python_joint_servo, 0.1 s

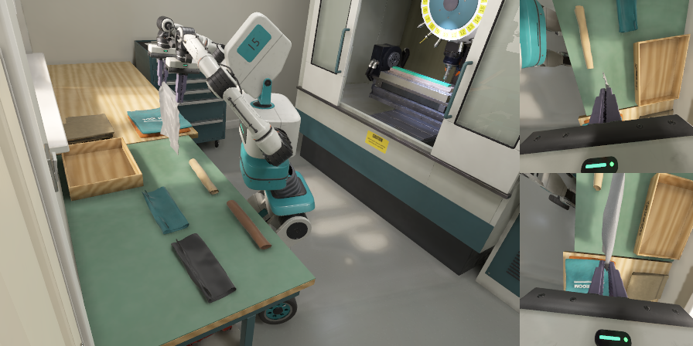R joints 140 42 -112 68 -62 109 -85, 486 -330 315, 10 4 -99, 94 34 11, 10. L joints 138 -12 -94 52 130 -103 -3, 404 -106 318, 13 -2 -99, 93 34 12, 3. Torso joints 228. Base. Camera 363 1351 837, -19 -84 -51, -98 17 8
right.servo_j([2.445, 0.739, -1.956, 1.185, -1.076, 1.909, -1.483])
right.gripper.move(0.010)
left.servo_j([2.400, -0.203, -1.648, 0.899, 2.261, -1.795, -0.060])
left.gripper.move(0.003)
torso.move(0.228)
base.move(0.000, 0.000, 0.000)

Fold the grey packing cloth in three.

right.servo_j([2.449, 0.786, -1.958, 1.254, -1.082, 1.902, -1.465])
right.gripper.move(0.006)
left.servo_j([2.392, -0.185, -1.634, 0.967, 2.270, -1.764, -0.010])
left.gripper.move(0.000)
